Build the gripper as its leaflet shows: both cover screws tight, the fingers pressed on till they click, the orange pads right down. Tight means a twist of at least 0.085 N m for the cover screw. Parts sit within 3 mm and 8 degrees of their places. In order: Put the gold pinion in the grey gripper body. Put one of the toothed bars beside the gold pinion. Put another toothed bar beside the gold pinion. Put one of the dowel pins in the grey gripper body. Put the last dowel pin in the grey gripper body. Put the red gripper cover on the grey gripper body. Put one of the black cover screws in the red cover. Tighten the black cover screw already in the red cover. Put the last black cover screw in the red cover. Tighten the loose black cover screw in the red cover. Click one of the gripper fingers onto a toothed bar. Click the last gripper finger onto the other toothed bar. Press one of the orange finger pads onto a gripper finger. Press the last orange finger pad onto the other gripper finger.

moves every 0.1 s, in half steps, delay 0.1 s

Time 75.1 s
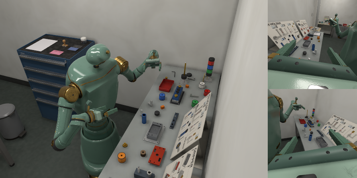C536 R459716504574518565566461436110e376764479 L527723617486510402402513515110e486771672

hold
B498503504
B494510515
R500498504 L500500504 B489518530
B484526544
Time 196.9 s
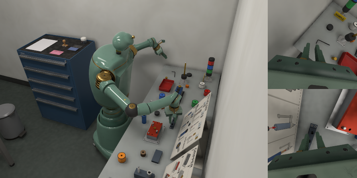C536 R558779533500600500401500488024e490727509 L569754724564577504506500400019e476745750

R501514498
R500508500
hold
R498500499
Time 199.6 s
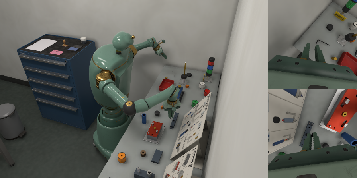C536 R553763532501600500403501474008e487719506 L569754724564577504506500400019e476745750

R432490496501466503500
R429498497501466503500
R429506497501466503500
R437514496502468501500
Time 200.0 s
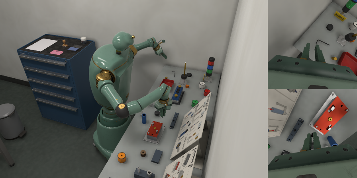C536 R537761531500600500414500449008e473718497 L569754724564577504506500400019e476745750

R454522498502478501500
R472526499500488500500
R487518499499494502500
R496508500
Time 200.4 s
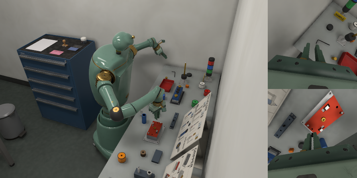C536 R530766530500600500420500439008e468721495 L569754724564577504506500400019e476745750

hold
hold
hold
R502506497
R506514494e501518503
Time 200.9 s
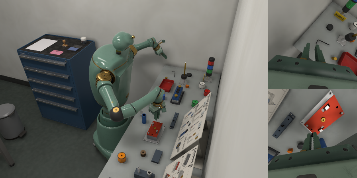C536 R530766530500600500421500439008e468721495 L569754724564577504506500400019e476745750

R507518493
R504520493
R503518495
R500514500
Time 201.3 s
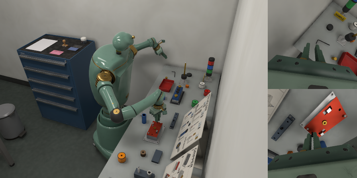C536 R531770529499600500421499439008e468725496 L569754724564577504506500400019e476745750

R500508500
R500504500
R498502499
hold
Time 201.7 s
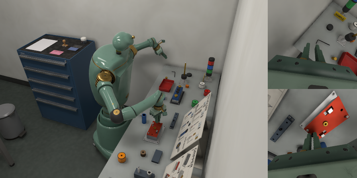C536 R531772529500600500421500439008e468726496 L569754724564577504506500400019e476745750

hold
hold
R499500502501456498500
R499500502501414498500
R500500500500396500500
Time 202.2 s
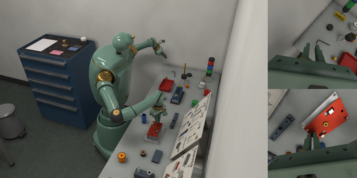C536 R531772529500600500429500430008e467727496 L569754724564577504506500400019e476745750

R500500500498396499500
R499500502501396498500
R499498502501396498500
R500498500500396500500
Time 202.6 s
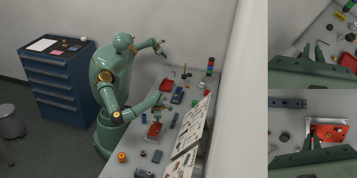C536 R531772529500600500497500400008e467731497 L569754724564577504506500400019e476745750

R498500499498394499500e504530512
R498500499500394500500
R499500502500402500500
R500502500500440500500
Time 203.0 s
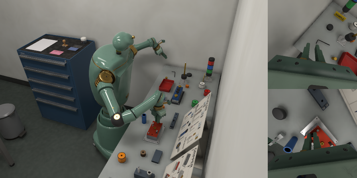C536 R531772529500600500574500433008e468738500 L569754724564577504506500400019e476745750

R500506500500478500500
R500508500500496500500
R498510499
R498508499
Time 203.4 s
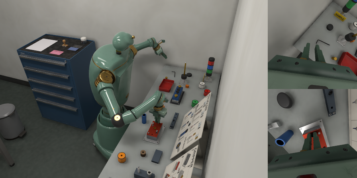C536 R531774529500600500586500448008e468740501 L569754724564577504506500400019e476745750

R499508497500508500500
R499508497500546500500
R499508497499588502500
R499508497499608502500
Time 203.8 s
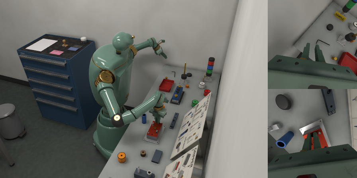C536 R531774529501600500572500431008e468737500 L569754725564577504506500400019e476745750

R499508497499612502500e498482492
R499508497499614502500
R499508497499614502500
R499508497499614502500
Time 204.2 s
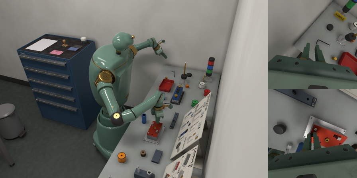C536 R531774529500600500510500400008e467734498 L569754725564577504506500400019e476745750

R499506497499614502500
R499506497499612502500
R499506497499612502500
R499506497499614502500
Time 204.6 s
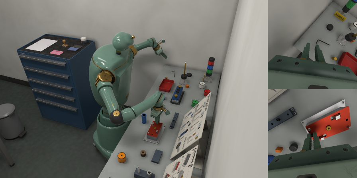C536 R531774529500600500434500425008e467728496 L569754725564577504506500400019e476745750

R500506496499614502500
R500506496500614500500
R500506496500614500500
R500506496499612502500e501490498
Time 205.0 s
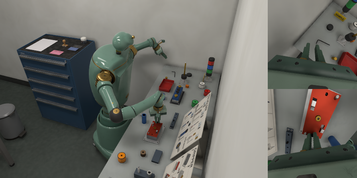C536 R531774529501600501400500507008e467723495 L569754725564577504506500400019e476745750

R500506496499612502500
R502506497499614502500
R502506497499614502500
R500506496499614502500
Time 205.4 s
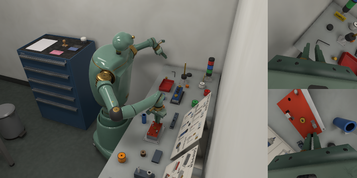C536 R531774529500600500437500577008e467720495 L569753725564577504506500400019e476745750

R500506496498614499500
R500504496498614499500
R500504496500612500500
R502504497500612500500
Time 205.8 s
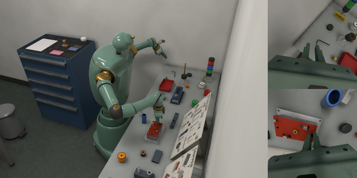C536 R531774529500600500503500600008e467717495 L569754725564577504506500400019e476745750

R502504497500614500500
R502504497500614500500
R502504497500614500500
R502504497500614500500
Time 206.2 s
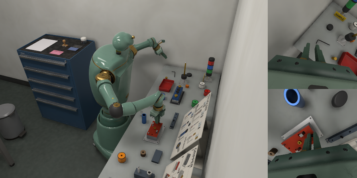C536 R531774529500600500575500566008e468713494 L569753725564577504506500400019e476745750

R502504497500606500500
R502504497500568500500
R502504497498526499500
hold
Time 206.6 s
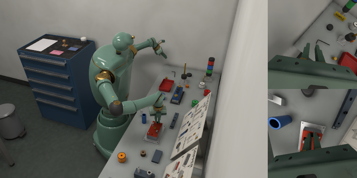C536 R531774529500600500600500502008e468710495 L569753725564577504506500400019e476745750

hold
R502504497500500500515
R502504497500500500505
R501502498
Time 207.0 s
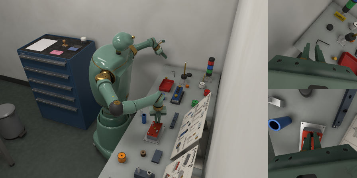C536 R531774529500600500600500502017e468710495 L569753724564577504506500400019e476745750

R502492501
R499482502498494499500
R497484501498458499500
R498494499500418500500
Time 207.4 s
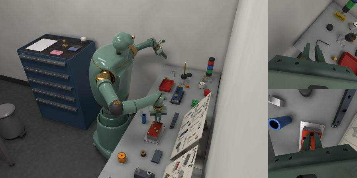C536 R531773529500600500600500503013e468709495 L569753724564577504506500400019e476745750

R500500500502398501500
R500500500500394500500
R499500502501394498500
R498500499500394500500
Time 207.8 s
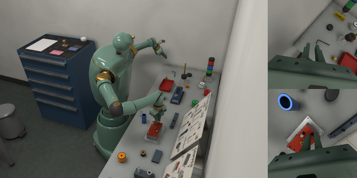C536 R531772529500600500569500572013e467713494 L569754724564577504506500400019e476745750

R498500499500396500500
R499500502500396500500
R499500502498394499500
R500500500498394499500
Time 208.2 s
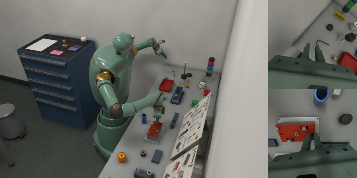C536 R531772529500600500499500600013e467717495 L569754724564577504506500400019e476745750

R500500500500394500500
R500500500500394500500
R500500500500396500500
R497500501500394500500
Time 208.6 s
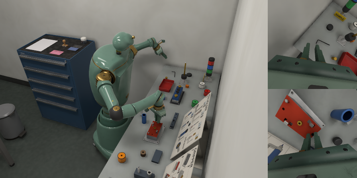C536 R531772529500600500436500577013e467719495 L569754724564577504506500400019e476745750

R497500501500394500500
R500500500501394498500
R500498500501396498500
R500498500498396499500
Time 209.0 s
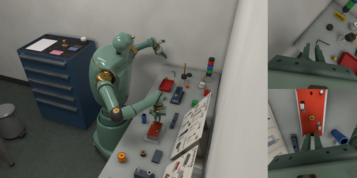C536 R531772529500600501400500500013e467724495 L569754724564577504506500400019e476745750

R499500502498394499500e501524506
R499500502500394500500
R498500499500394500500
R498500499501394498500
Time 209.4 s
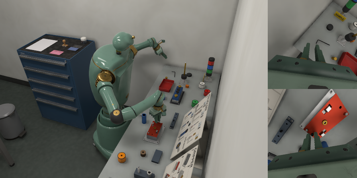C536 R531772529500600500423500437013e468728496 L569754724564577504506500400019e476745750

R500500500501394498500
R499500502500396500500e503528511
R499500502500396500500
R500502500500402500500
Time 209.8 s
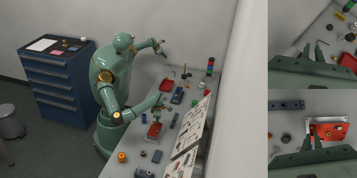C536 R531772529500600500490500401013e468733498 L569753724564577504506500400019e476745750

R500508500500436500500
R498512499
R498508499
hold
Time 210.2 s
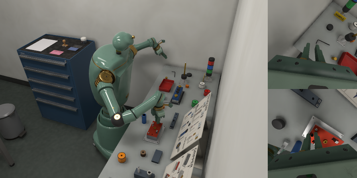C536 R531774529500600500536500407013e468737500 L569754724564577504506500400019e476745750

hold
R499500502501500498487
hold
hold
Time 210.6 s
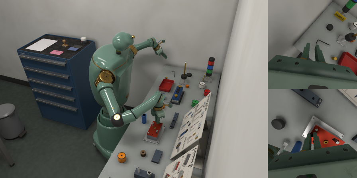C536 R531774529500600500536500407009e467737500 L569754724564577504506500400019e476745750

hold
R498498499499508502500
R499498497499546502500
R501498498500586500500
R501498498498604499500
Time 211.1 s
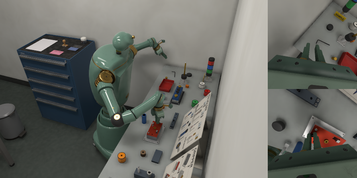C536 R531774529500600500514500401008e467735499 L569754724564577504506500400019e476745750

R499498497497608501500e500480493
R499498497499610502500
R499498497499610502500
R499498497499610502500
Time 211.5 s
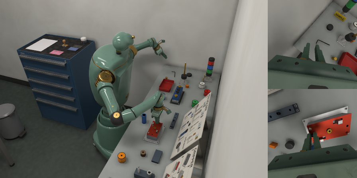C536 R531774529500600500440500420008e467730497 L569754725564577504506500400019e476745750

R499498497497610501500
R499498497497610501500
R499498497500612500500
R499498497500610500500
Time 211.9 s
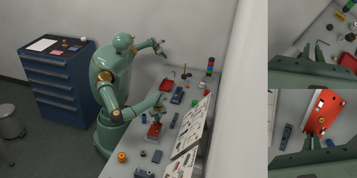C536 R531774529500600500401500488008e467726496 L569754725564577504506500400019e476745750

R499498497499610502500
R499498497499610502500
R499498497499610502500
R499498497499610502500
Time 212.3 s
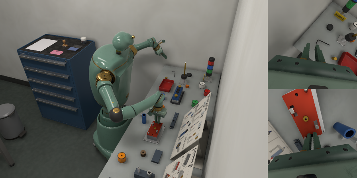C536 R531774529500600500423500564008e467721495 L569754724564577504506500400019e476745750

R499496497500610500500
R499496497500610500500
R499496497500610500500
R499496497499610502500
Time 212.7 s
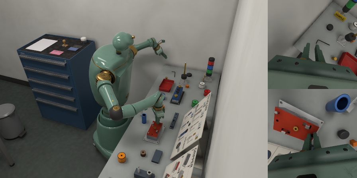C536 R531774529500600500492500600008e467717495 L569754724564577504506500400019e476745750

R499496497499612502500e503488499
R499496497500612500500
R501496498500610500500
R501496498500610500500
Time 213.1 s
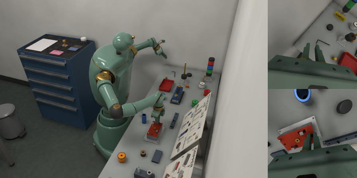C536 R531774529500600500559500581008e467716494 L569754724564577504506500400019e476745750

R501496498498610499500
R501496498498610499500
R501496498500602500500
R501496498500566500500
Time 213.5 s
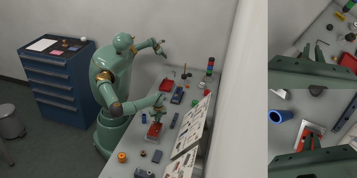C536 R531774529500600500600500504008e468711494 L569754724564577504506500400019e476745750

hold
hold
hold
R501496498498500499515
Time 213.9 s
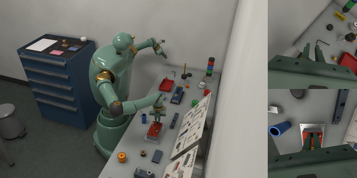C536 R531774529500600500599500484008e468710494 L569754724564577504506500400019e476745750

R501496498498500499505
R501496498
hold
hold
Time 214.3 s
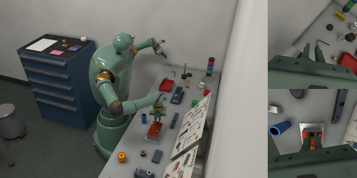C536 R531774529500600500599500484013e468710495 L569754724564577504506500400019e476745750

hold
R497496501
R500488500
R500488500500476500500
R500492500500434500500
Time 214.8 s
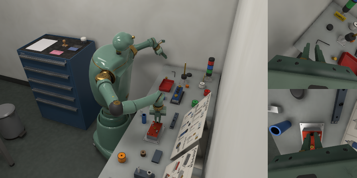C536 R531772529500600500600500491013e468710494 L569754724564577504506500400019e476745750

R497498501500402500500
R498500499500392500500
R499500502500392500500
R500500500500390500500
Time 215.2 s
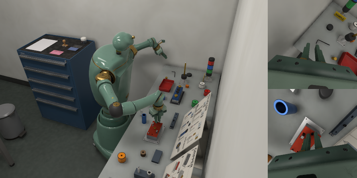C536 R531772529500600500579500561013e467713494 L569754724564577504506500400019e476745750

R499500502500390500500
R497500501500392500500
R499498502500392500500
R500500500500390500500
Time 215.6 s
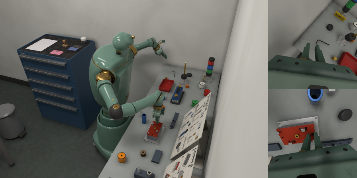C536 R531772529500600500511500599013e467717495 L569754724564577504506500400019e476745750

R500500500498390499500
R500500500498390499500
R500498500500392500500
R498500499500392500500
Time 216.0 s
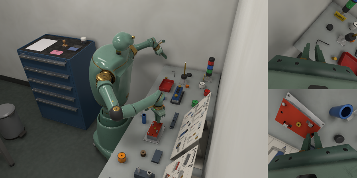C536 R531772529500600500436500576013e467721495 L569754724564577504506500400019e476745750

R498500499501390498500
R499500502501390498500
R499500502498390499500
R499500502498390499500
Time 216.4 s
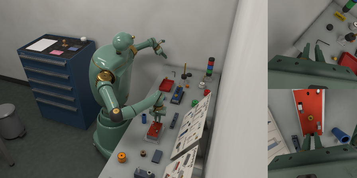C536 R531772529500600500400500506013e467725496 L569754724564577504506500400019e476745750

R500498500500392500500e501524506
R498500499500392500500
R498500499500390500500
R499500502501390498500
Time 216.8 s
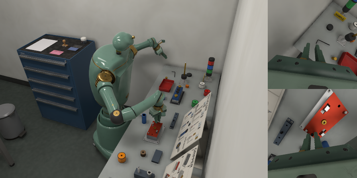C536 R531772529500600500426500432013e467729497 L569754724564577504506500400019e476745750

R499500502501392498500
R500500500498392499500e503530511
R500500500498390499500
R499500502500390500500
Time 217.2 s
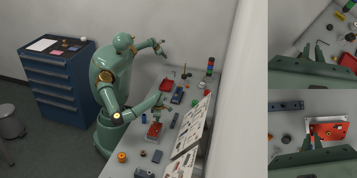C536 R531772529500600500488500401013e468733498 L569753724564577504506500400019e476745750

R497504501500416500500
R498512499500458500500
R500512500
R500506500
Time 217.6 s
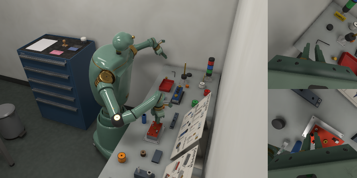C536 R531774529500600500536500407013e468738500 L569754724564577504506500400019e476745750

hold
hold
R500498500500500500487
hold
hold
